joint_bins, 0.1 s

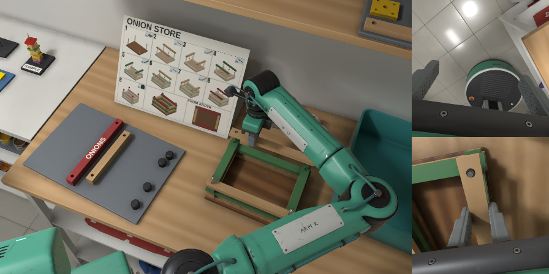R joints 94 92 -92 104 -89 96 -30, 432 -597 121, -6 1 -100, 66 -75 -4, 23. L joints 100 42 -90 88 97 -98 46, 645 251 211, 0 0 -100, 0 -100 0, 110. Torso joints 614. Base. Camera -114 -180 1060, 52 -25 -81, -40 -91 2

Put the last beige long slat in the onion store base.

128 130 128 131 125 125 129 0 128 128 128 128 128 128 128 255 128 128 128 128
